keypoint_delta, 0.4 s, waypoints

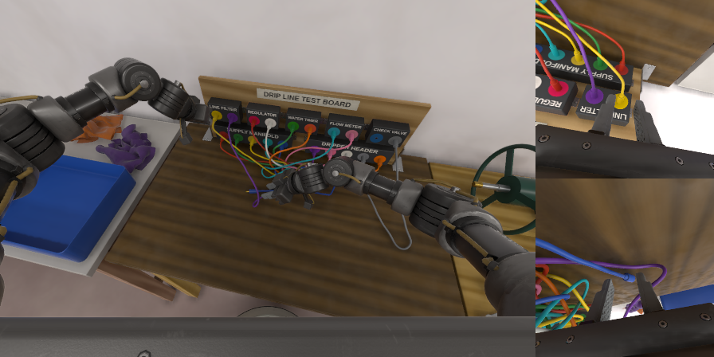R 1 682 435, -62 74 27, -40 0 -92, 34. L -212 504 597, 12 80 58, -98 0 21, 28. Base. Head 0 54. Camera 723, 0 81 58, 100 0 0

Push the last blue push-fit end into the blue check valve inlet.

R492499508500502501500502491 L500499502500502497500501497
